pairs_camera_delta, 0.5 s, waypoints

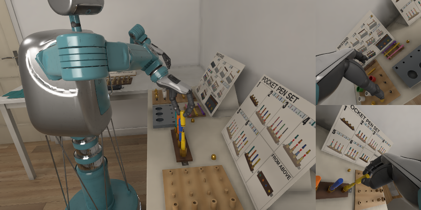R 84 24 699, 14 92 36, 88 6 -48, 9, tips 16 35 124, 24 58 125, 7 59 125. L 4 -214 1158, 7 91 40, -100 7 0, 96, tips 15 12 123, 21 -106 124, 4 -106 125. Base. Camera 492, -7 -91 -40

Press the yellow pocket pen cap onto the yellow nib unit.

R: position x=+0 y=+12 z=+6 rotation rx=-0.4 ry=-0.1 rz=+0.3 grip=-9 thumb thumb_x=+1 thumb_y=+9 thumb_z=-3 index index_x=-1 index_y=-6 index_z=-2 middle middle_x=+0 middle_y=-6 middle_z=-2 | L: position x=+0 y=+0 z=+0 | base forward=+0 left=+0 turn_left=+0.0
